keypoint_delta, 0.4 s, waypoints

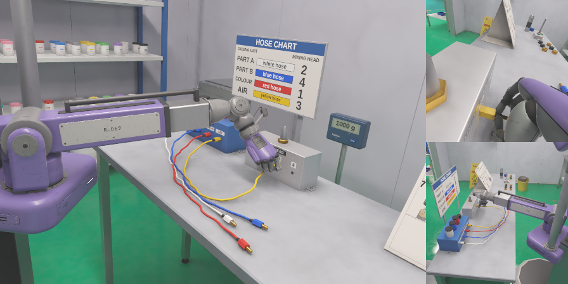R 216 439 1010, 30 91 28, 48 11 -87, 0, tips 14 38 104, 19 56 103, 7 33 70, -8 28 64, -17 31 56. Base. Camera 479, 2 33 94, 100 -6 0

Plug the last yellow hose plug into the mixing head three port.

R498500497496501503500501495t503505498i501494496m500500501r500500498l501499502
